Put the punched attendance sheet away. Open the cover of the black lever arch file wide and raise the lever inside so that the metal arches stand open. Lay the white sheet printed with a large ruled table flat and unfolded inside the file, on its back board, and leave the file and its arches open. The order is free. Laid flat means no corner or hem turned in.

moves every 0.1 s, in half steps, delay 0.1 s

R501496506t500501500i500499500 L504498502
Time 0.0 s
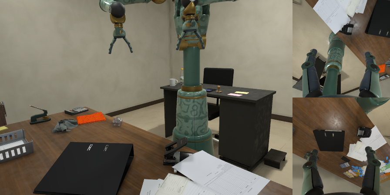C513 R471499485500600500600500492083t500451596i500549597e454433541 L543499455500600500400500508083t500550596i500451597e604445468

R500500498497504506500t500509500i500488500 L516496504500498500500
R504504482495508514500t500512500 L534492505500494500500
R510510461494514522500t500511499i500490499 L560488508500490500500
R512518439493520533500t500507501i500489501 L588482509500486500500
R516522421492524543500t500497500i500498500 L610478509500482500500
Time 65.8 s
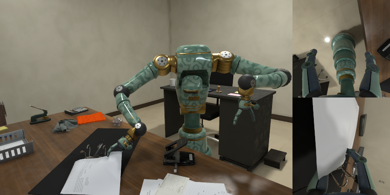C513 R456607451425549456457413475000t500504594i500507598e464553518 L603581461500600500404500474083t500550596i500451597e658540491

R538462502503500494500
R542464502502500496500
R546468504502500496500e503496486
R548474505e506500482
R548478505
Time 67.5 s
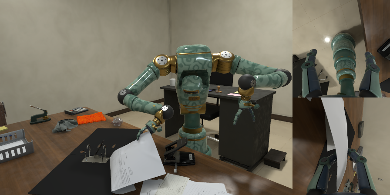C513 R487592453427554457454416473000t500504594i500507598e470557510 L603581461500600500404500474083t500550596i500451597e658540491

R500466502503500494500
R500458502503500494500e491478493
R500456502502500496500
R500456502504500496500
R500456502505500494500
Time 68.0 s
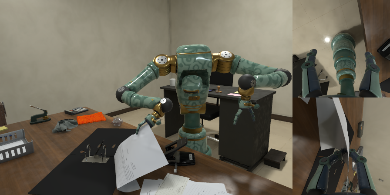C513 R487584453429557458450418471000t500504594i500507598e468553509 L603581461500600500404500474083t500550596i500451597e658540491

R500454502503500494500
R500454502503500494500e493478491
R500456500503500494500e490460483
R500456500503500494500e486446481
R500454502503502494500e488444483
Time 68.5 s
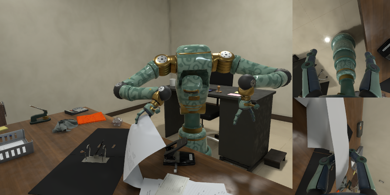C513 R487572452433562460446422468000t500504594i500507598e466547507 L603581461500600500404500474083t500550596i500451597e658540491

R500456504503502494500e489448487
R500460504502500496500e493460491
R500466502502500496500e495468493
R500480502i500460449
hold
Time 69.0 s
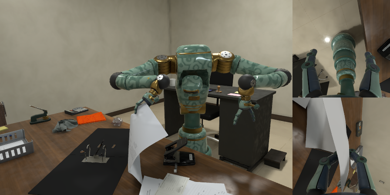C513 R487561453435566462443425467000t500503594i500508598e463534504 L603581461500600500404500474083t500550596i500451597e658540491

hold
hold
hold
hold
R502498500
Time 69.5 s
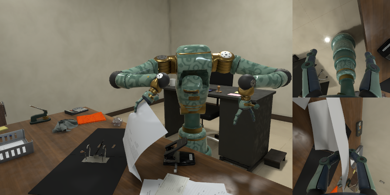C513 R487561453435567463442425467000t500504594i500508598e463533504 L603581461500600500404500474083t500550596i500451597e658540491

hold
hold
hold
hold
hold
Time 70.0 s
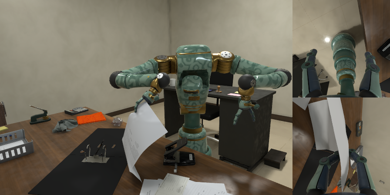C513 R488561452435567463442425467000t500504594i500508598e463533504 L603581461500600500404500474083t500550596i500451597e658540491

hold
hold
R498496500
R483488492500502500500
R466480481500504502500
R452476473500506502500
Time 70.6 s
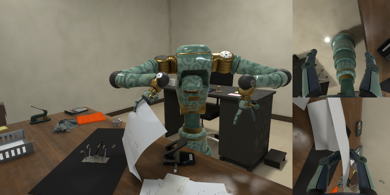C513 R486560451435567463442425467000t500504594i500508598e463533504 L603581461500600500404500474083t500550596i500451597e658540491

R445472469498506502500
R439472470498506502500
R436474476498506504500
R433478483498508504500
R431484491498508504500
